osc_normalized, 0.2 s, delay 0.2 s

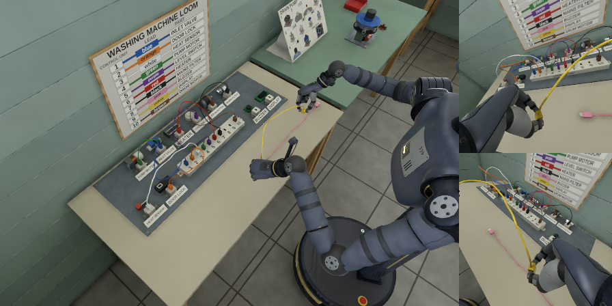R 437 -369 162, -7 38 -92, 100 -2 -9, 6, tips 16 32 123, 16 61 125, 7 45 63, -10 43 56, -22 42 51. L 573 15 159, 7 -24 -97, -100 -1 -7, 5, tips 15 -33 124, 15 -61 126, 7 -45 63, -10 -43 56, -22 -42 51. Base. Camera 549 681 1194, 12 -57 -81, -97 -24 3

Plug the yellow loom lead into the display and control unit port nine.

[0.000, 0.000, 0.000, 0.000, 0.000, 0.000, 1.00, 0.000, 0.000, 0.000, 0.000, 0.000, 0.000, 0.000, 0.000, 0.000, 0.000, 0.000, 0.000, 0.000, 0.000, 0.000, 0.000, 0.000, 0.000, 0.000, 0.000, 0.000, 1.00, 0.000, 0.000, 0.000, 0.000, 0.000, 0.000, 0.000, 0.000, 0.000, 0.000, 0.000, 0.000, 0.000, 0.000, 0.000, 0.000, 0.000, 0.000]
